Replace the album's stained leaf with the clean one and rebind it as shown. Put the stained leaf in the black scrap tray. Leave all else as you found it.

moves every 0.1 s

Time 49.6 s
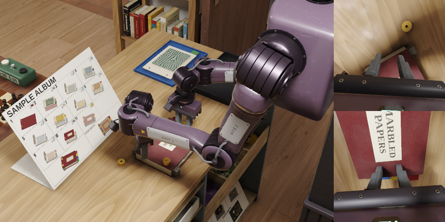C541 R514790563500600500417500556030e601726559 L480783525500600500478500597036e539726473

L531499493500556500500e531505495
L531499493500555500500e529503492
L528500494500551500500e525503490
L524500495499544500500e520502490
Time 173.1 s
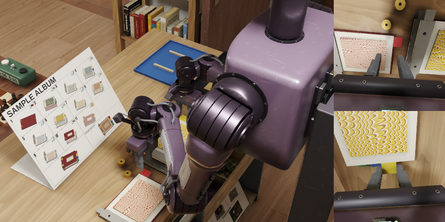C541 R514787572500600500417500556031e581728520 L481778509500600499556500583035e511725434

hold
hold
L501500499
hold
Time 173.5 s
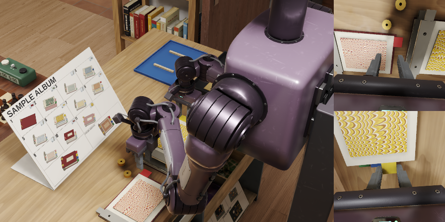C541 R514787572500600500417500556031e580728520 L481779509500600499556500583035e512726434

R500498498
R499498498
hold
hold
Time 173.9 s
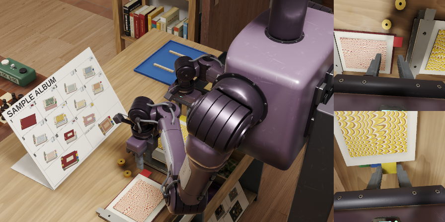C541 R514787572500600500417500556031e580728520 L481779509500600499556500583035e512726434

hold
R500500499
R499501500
R499502500
R500503499
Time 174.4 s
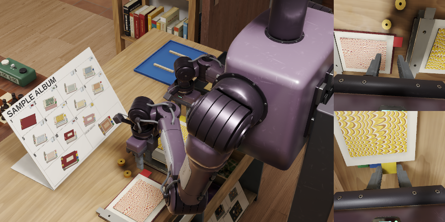C541 R513787573500600499417501556031e580727521 L481779509500600499556500583035e512726434

R501504499
R501504499
hold
R500500499
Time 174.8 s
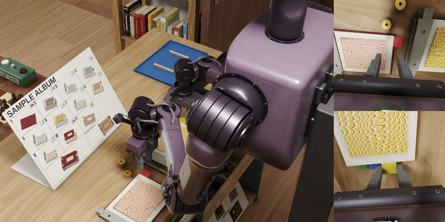C541 R514789573500600499417500556031e581727522 L481779509500600499556500583035e512726434

hold
R500499498
hold
R500502499
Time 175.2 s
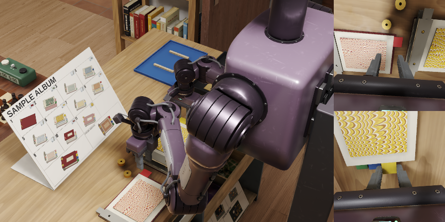C541 R513790572500600500417500556031e581727522 L481779509500600499556500583035e512726434

R500505499
R500505499
R499502499
R500500499
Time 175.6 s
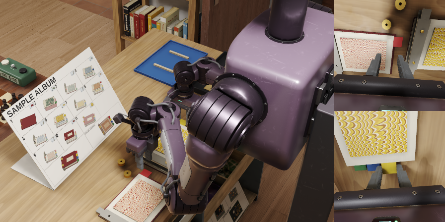C541 R513792573500600499417501555031e582727524 L481779509500600499556500583035e512726434

R501500499
R502500498
hold
R500500498
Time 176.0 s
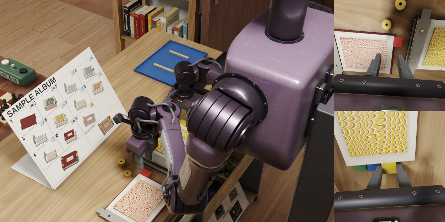C541 R514792573500600499417500556031e582727523 L481779509500600499556500583035e512726434

R499501498
R499505498
R500509499
R500507499
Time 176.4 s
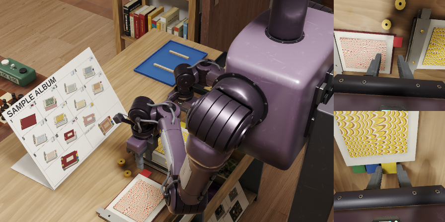C541 R513795572500600498417501555031e583727525 L481779509500600499556500583035e512726434

hold
hold
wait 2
R500498499
R500498500
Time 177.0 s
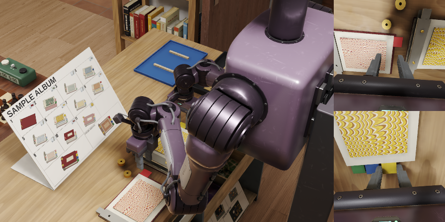C541 R513795572500600499417501555031e583727525 L481779509500600499556500583035e512726434

R500499500501501500500
R500500500
R501500500
R502500499
R502500498
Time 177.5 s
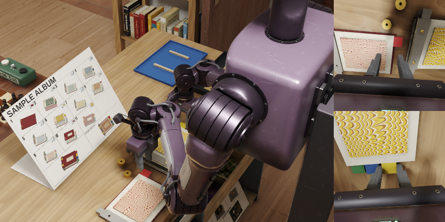C541 R513795572500600499417501555031e583727525 L481779509500600499556500583035e512726434

R500500498
R498500498
hold
hold
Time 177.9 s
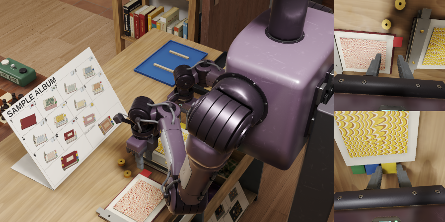C541 R513796572500600499417501555031e583727526 L481779509500600499556500583035e512726434

hold
R500498499
R500496499
R499497499
R499499500
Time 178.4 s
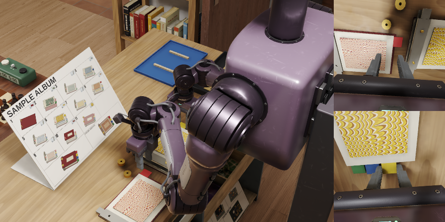C541 R513795572501600500417501555031e584727526 L481779509500600499556500583035e512726434

R500500500
hold
R501500499
R501500498
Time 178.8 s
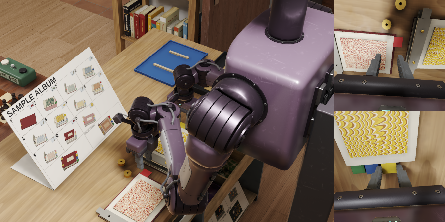C541 R513795572500600499417501555031e583727526 L481779509500600499556500583035e512726434

hold
R499500498
hold
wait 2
R500499498502501500500
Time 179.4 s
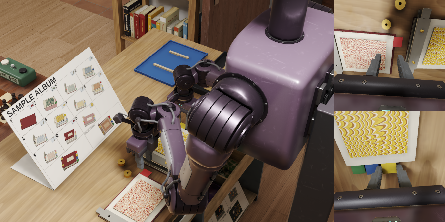C541 R513796572500600499417501555031e583727526 L481779509500600499556500583035e512726434

hold
R500499498502501499500
R501499498503501499500
R501499499503500499500
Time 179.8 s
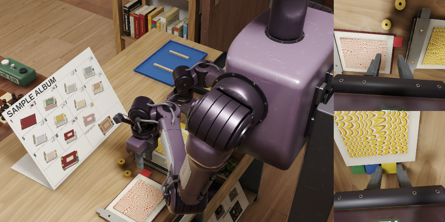C541 R513795572502600501417501556031e584727526 L481779509500600499556500583035e512726434

R501499499502500499500
R501499499502500499500
R501499499503500499500
R501498499503500499500
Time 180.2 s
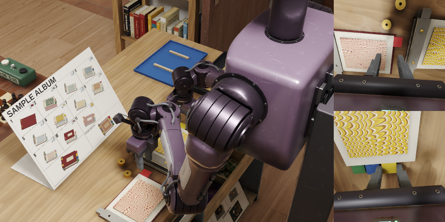C541 R513795572503600503417500556031e586727527 L481779509500600499556500583035e512726434

R501498499502500499500
R501499499502500499500
hold
hold
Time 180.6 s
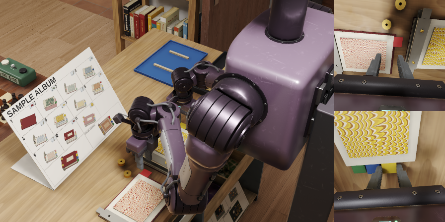C541 R514795572504600505417500556031e586727528 L481779509500600499556500583035e512726434

R501499500
R501499501
R501499501
R501499501
R501499500501500499500
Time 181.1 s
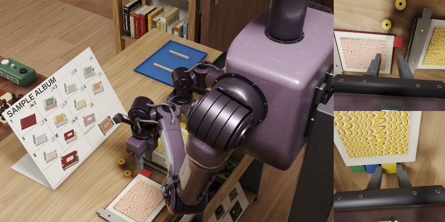C541 R514795572504600506417500556031e586727528 L481779509500600499556500583035e512726434

R501500499
R500500497
hold
hold
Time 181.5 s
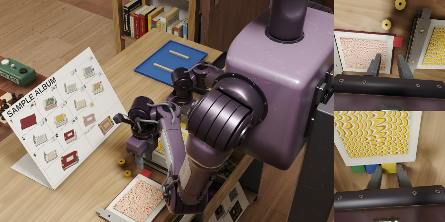C541 R514795572505600506417501556031e586727528 L481779509500600499556500583035e512726434

R500499499501500500500
hold
hold
hold
R500500499501500500500
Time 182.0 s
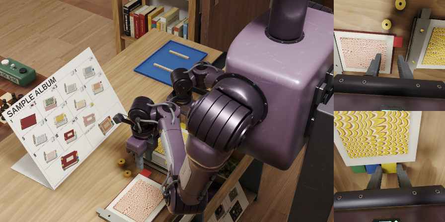C541 R514795572505600507417501556031e586727529 L481779509500600499556500583035e512726434

R500499499
R500499500502501500500
R501499500502500499500
R501499499503500499500
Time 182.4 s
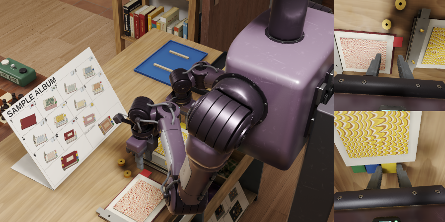C541 R514795572507599508417501556031e587726530 L481779509500600499556500583035e512726434

R500499499503500499500
hold
hold
R500500499501500501514
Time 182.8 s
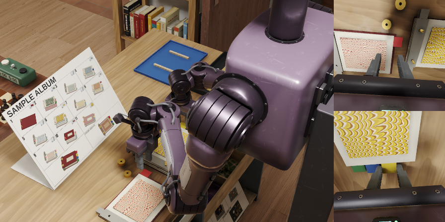C541 R514795572508599511417501556031e587726531 L481779509500600499556500583035e512726434

hold
hold
hold
R501500499
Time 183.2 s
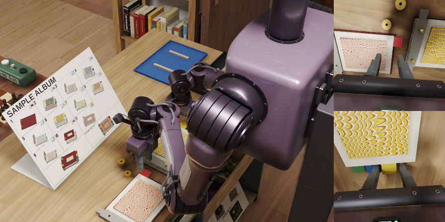C541 R514795572508599511417500556044e588726531 L481779509500600499556500583035e512726434

R501499499500500500500
R500498498499500501500
R498493497494500504500
R498487496489500507500
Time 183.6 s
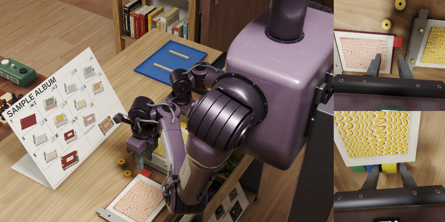C541 R513794572505600507417500556045e586727528 L481779509500600499556500583035e512726434

R499482496491500506500
R500481497
R500483499
R500487499
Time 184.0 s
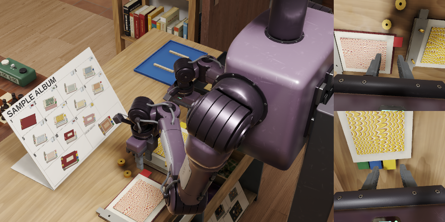C541 R513788571500600499417500555045e580728520 L481779509500600499556500583035e512726434

R500493499
hold
hold
R501499499
R500499498 L500499498
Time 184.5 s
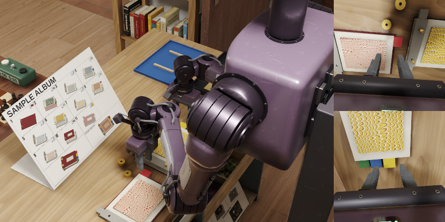C541 R513785571500600499417500555045e579728519 L481779509500600499556500583035e512726434

R497499492 L497499493
R492499484 L492499487
R486499474 L487499480
R481499466 L484499475
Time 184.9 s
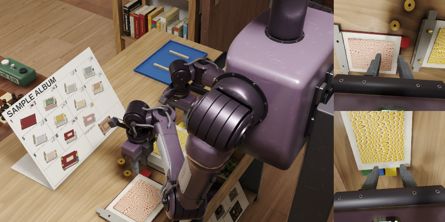C541 R508785563500600500417500555045e579728517 L477778503500600499556500583035e511726430

R478499460 L480500469
R476499457 L477500465
R475499456 L476499463
R475499456 L476499463
